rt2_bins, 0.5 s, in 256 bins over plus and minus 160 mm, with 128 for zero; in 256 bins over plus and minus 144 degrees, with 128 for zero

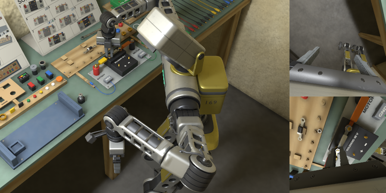R 331 -369 936, 1 0 -100, -99 13 0, 13. L 293 312 1115, 0 0 -100, 0 -100 0, 110. Base. Camera 278 1031 2279, -6 -64 -76, -100 5 4

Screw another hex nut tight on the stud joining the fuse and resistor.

0 128 128 135 128 128 134 220 128 128 128 128 128 128 0 128 128 128
